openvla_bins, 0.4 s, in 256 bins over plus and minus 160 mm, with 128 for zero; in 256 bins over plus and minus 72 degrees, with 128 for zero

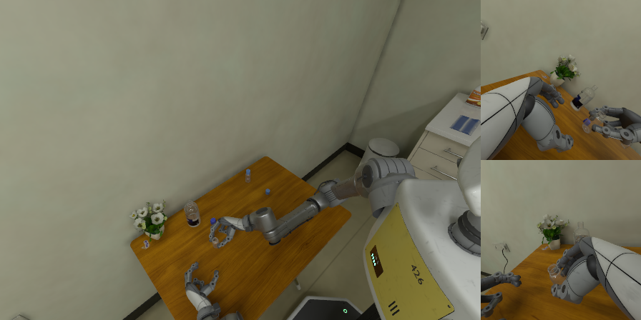R -102 335 1002, -55 82 13, -72 -55 43, 22, tips 15 29 134, 26 66 135, 7 68 135, -11 46 60. L -133 423 935, 26 -45 85, 96 18 -20, 66, tips 12 -10 134, 26 -91 135, 7 -92 135, -11 -43 71. Camera 1017, 0 -74 -67

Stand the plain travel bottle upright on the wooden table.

124 150 121 107 128 140 17 128 128 128 128 129 129 128 128 128 128 128 128 128 128 128 128 128 128 160 128 128 128 128 128 128 128 128 128 128 128 128
